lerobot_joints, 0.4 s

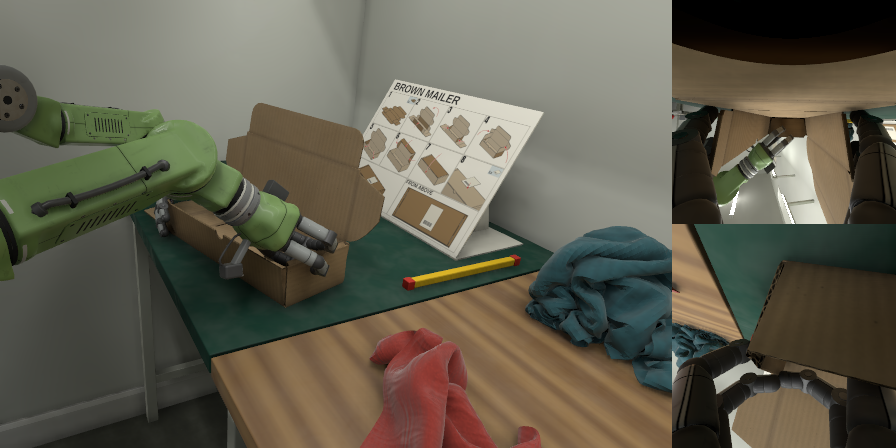R joints -17 -30 28 97 134 62 91, 511 -166 51, 75 -18 -64, -1 96 -28, 8, tips 18 -15 130, 18 9 126, -18 1 129, -18 -11 124. L joints 20 10 15 54 105 -128 -152, 482 121 27, 2 -90 -44, 100 2 0, 126, tips 18 75 146, 18 -75 146, -18 -79 144, -18 80 143. Torso joints 746. Base. Camera 77 -632 371, 65 66 -38, 73 -67 9
{"right_j1.pos": -17.0, "right_j2.pos": -29.6, "right_j3.pos": 28.2, "right_j4.pos": 96.9, "right_j5.pos": 134.2, "right_j6.pos": 62.2, "right_j7.pos": 91.0, "right_grip.pos": 6, "right_thumb_x.pos": 17.8, "right_thumb_y.pos": -15.2, "right_thumb_z.pos": 130.5, "right_index_x.pos": 18.4, "right_index_y.pos": 8.9, "right_index_z.pos": 126.2, "right_middle_x.pos": -18.4, "right_middle_y.pos": 0.8, "right_middle_z.pos": 128.8, "right_ring_x.pos": -18.4, "right_ring_y.pos": -11.3, "right_ring_z.pos": 124.0, "left_j1.pos": 20.3, "left_j2.pos": 10.0, "left_j3.pos": 15.0, "left_j4.pos": 54.5, "left_j5.pos": 105.4, "left_j6.pos": -127.8, "left_j7.pos": -152.5, "left_grip.pos": 100, "left_thumb_x.pos": 18.3, "left_thumb_y.pos": 75.0, "left_thumb_z.pos": 146.3, "left_index_x.pos": 18.4, "left_index_y.pos": -74.7, "left_index_z.pos": 145.8, "left_middle_x.pos": -18.4, "left_middle_y.pos": -78.5, "left_middle_z.pos": 144.2, "left_ring_x.pos": -18.4, "left_ring_y.pos": 80.4, "left_ring_z.pos": 143.2, "t1.pos": 746.0, "forward.pos": 0.0, "left.pos": 0.0, "turn_left.pos": 0.0}

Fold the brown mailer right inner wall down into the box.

{"right_j1.pos": -16.3, "right_j2.pos": -30.1, "right_j3.pos": 28.4, "right_j4.pos": 97.3, "right_j5.pos": 135.7, "right_j6.pos": 63.0, "right_j7.pos": 90.1, "right_grip.pos": 0, "right_thumb_x.pos": 18.0, "right_thumb_y.pos": 1.3, "right_thumb_z.pos": 120.6, "right_index_x.pos": 18.4, "right_index_y.pos": -3.7, "right_index_z.pos": 118.3, "right_middle_x.pos": -18.4, "right_middle_y.pos": -20.0, "right_middle_z.pos": 113.0, "right_ring_x.pos": -18.4, "right_ring_y.pos": 6.1, "right_ring_z.pos": 118.2, "left_j1.pos": 20.3, "left_j2.pos": 10.2, "left_j3.pos": 14.8, "left_j4.pos": 54.2, "left_j5.pos": 105.7, "left_j6.pos": -127.8, "left_j7.pos": -152.8, "left_grip.pos": 79, "left_thumb_x.pos": 18.2, "left_thumb_y.pos": 49.8, "left_thumb_z.pos": 151.3, "left_index_x.pos": 18.4, "left_index_y.pos": -35.0, "left_index_z.pos": 152.3, "left_middle_x.pos": -18.4, "left_middle_y.pos": -35.4, "left_middle_z.pos": 152.5, "left_ring_x.pos": -18.4, "left_ring_y.pos": 38.6, "left_ring_z.pos": 151.5, "t1.pos": 745.4, "forward.pos": 0.0, "left.pos": 0.1, "turn_left.pos": 0.0}
